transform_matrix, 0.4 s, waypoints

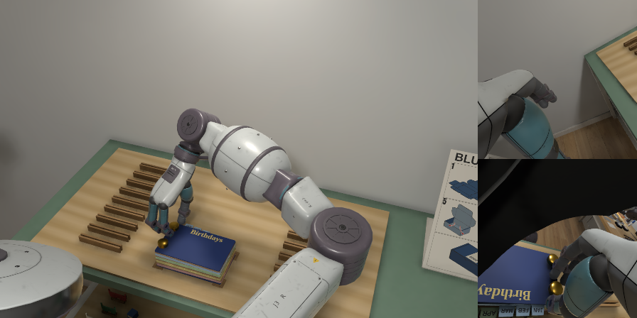R 676 -63 84, 0 1 -100, -85 53 0, 27, tips 21 34 153, 34 82 154, 9 82 154. L 632 493 242, 0 0 -100, -100 0 0, 119, tips 21 13 152, 30 -130 154, 6 -130 154. Base. Camera -190 -407 985, 78 16 -61, 21 -98 1
right matrix: -0.535 -0.845 0.002 0.676 -0.845 0.535 0.008 -0.063 -0.008 0.003 -1.000 0.084; gripper: 0.027; thumb: 0.021 0.034 0.153; index: 0.034 0.082 0.154; middle: 0.009 0.082 0.154
left matrix: 0.000 -1.000 -0.002 0.632 -1.000 0.000 0.002 0.493 -0.002 0.002 -1.000 0.242; gripper: 0.119; thumb: 0.021 0.013 0.152; index: 0.030 -0.130 0.154; middle: 0.006 -0.130 0.154
base: 0.000 0.000 0.000

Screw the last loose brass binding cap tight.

right matrix: 0.309 -0.951 0.005 0.676 -0.951 -0.309 -0.007 -0.061 0.008 -0.003 -1.000 0.086; index: 0.034 0.081 0.155
left matrix: -0.001 -1.000 0.000 0.632 -1.000 0.001 0.000 0.493 0.000 0.000 -1.000 0.243
